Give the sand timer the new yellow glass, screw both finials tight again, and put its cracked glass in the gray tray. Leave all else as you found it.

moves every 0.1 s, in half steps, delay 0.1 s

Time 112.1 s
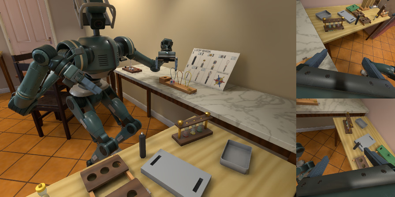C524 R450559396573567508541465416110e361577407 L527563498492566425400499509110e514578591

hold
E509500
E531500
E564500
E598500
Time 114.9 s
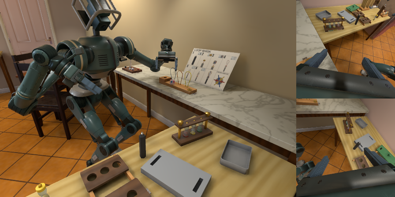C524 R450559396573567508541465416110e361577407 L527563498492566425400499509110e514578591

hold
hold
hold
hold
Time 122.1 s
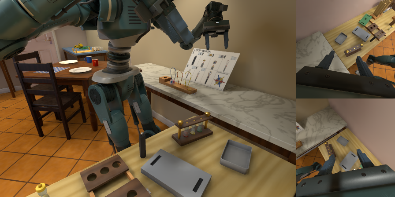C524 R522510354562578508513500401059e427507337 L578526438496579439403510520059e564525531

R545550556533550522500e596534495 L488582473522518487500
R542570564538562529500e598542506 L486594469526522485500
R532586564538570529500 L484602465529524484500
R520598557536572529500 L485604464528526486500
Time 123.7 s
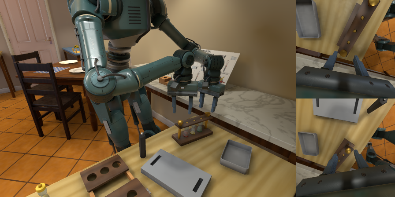C524 R533586396503600501407502537050e466542362 L569590416500600500433500575051e561534491

R499522512499518504500
R501510506500508503500
hold
hold
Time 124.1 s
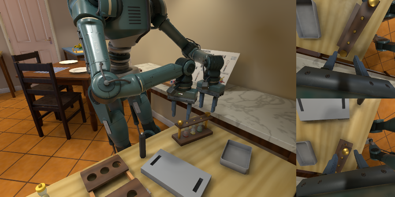C524 R533590398500600500412500548050e466544365 L568590416500600500433500575051e561534491

hold
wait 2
R500516500 L504514498
R500532500 L506528495
R502538501 L508536493
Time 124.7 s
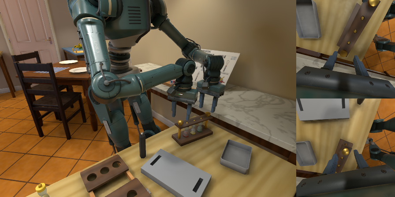C524 R533592398500600500412500548050e466544365 L569592416500600500433500574051e560534490

R502532501 L506532495
R502520501 L504520498
hold
R500500500
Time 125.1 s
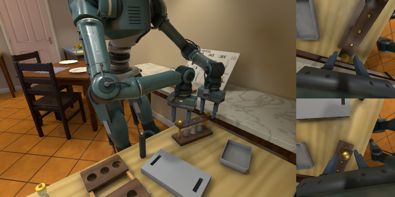C524 R533598398500600500412500548050e465545366 L570597415500600500433500574051e559535489

R500500500500500500460 L500500500500500500460
R500500500500500500460 L500500500500500500460
R500500500500500500460 L500500500500500500460
R500500500500500500463 L500498500500500500461
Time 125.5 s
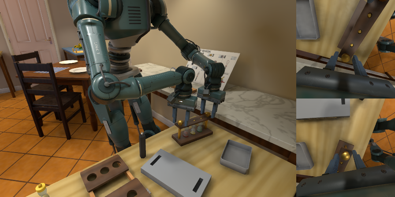C524 R533598398500600500412500548032e465545366 L570597415500600500433500574035e559535489

hold
hold
hold
R500500500500494500500 L501500498500494500500
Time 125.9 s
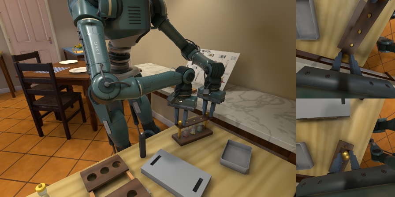C524 R533598398500600500412500548024e465545366 L570597415500600500433500575024e559535489

R500500500500490500500 L501500498500490500500
L500500500500492500500
hold
hold
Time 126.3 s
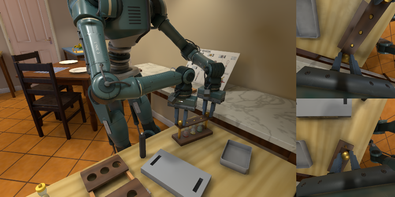C524 R533598398500600500410500544024e466545366 L570597415500600500430500571024e559535489

R500500500500454500500 L501498498500454500500
R500498500500408500500 L501498498500410500500
R501498498499390502500 L501498498500390500500e472524497
R501498498499390502500 L500498500500390500500
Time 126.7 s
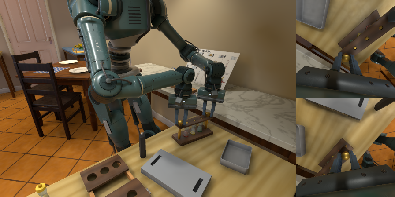C524 R533598398500600500400500494024e468541361 L570597415500600500404500528024e556538488

R500498500499390502500 L498498499501390498500e480516497
R500498500499390502500 L498498499501390498500e488508496
R502498501499390502500 L498498499501390498500e496502499
R502498501499388502500 L498498499501388498500e501498498
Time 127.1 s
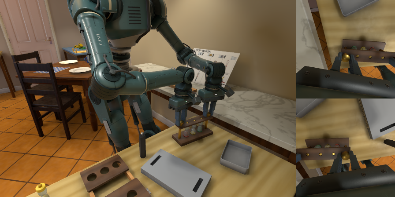C524 R533598398501600501435501424024e471534356 L570597415500600500413500450024e553540488

R503498500498388503500 L497498498501388498500e498500499
R503498500498388503500 L497498498501390498500e498498499
R503498500497388500500 L497498498501390498500e501496498
R504498501497388500500 L497498498501390498500e500500497
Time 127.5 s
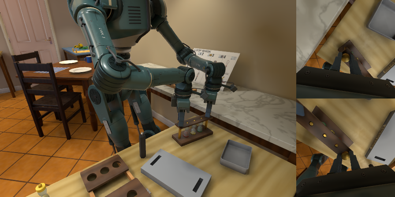C524 R533598398500600501510501401024e476528352 L571597415500600500477499403024e553540488

R504498501497390500500 L496498499501390498500e500500497
R504498501497388500500 L496498499501388498500e502498497
R504498501498388499500 L495498496500390500500e500498497
R504498501500390500500 L495498496500390500500e501498496
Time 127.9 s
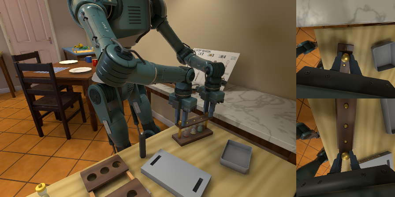C524 R533598398500600500579500439024e480522350 L571597415501600500554500416024e553540488

R503498502500390500500 L495498496500390500500
R503498502498396499500 L495498496500398500500
R503498502498432499500 L495498496500434500500
R503498502500474500514 L497498498500474500514
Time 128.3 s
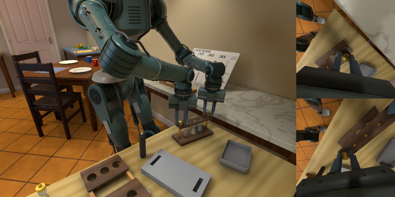C524 R532598398500600500600500502024e483517348 L571597415500600500595500468024e550542487

R503498502500494500500 L497498498500494500500
R503498502500504500500 L496498499500504500500
R502500501498542499500 L499500502500542500500
R500500500500584500500 L500502500500584500500
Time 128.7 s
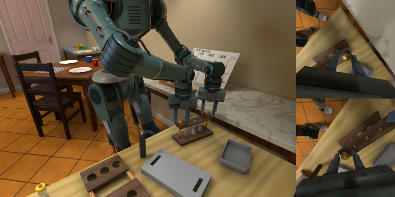C524 R533598398500600500600500493038e483518349 L570597415500600500592500460038e551541487

R500500500500606500500 L502502501500608500500
R500500497500612500500 L502502501502612501500
R499500502501612498500 L500500500500610503500
R499500502500612497500 L500500500500610503500
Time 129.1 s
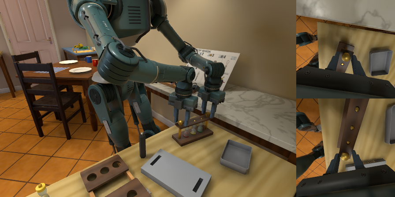C524 R533597398500600500565500424038e479523350 L570597415500600500536500407038e557537488

R500500500498610499500 L500500500499610502500
R500502500500610500500 L502500501500612500500
R498502499501612498500 L502500501500612500500
R499500502500610497500 L500498500500610500500
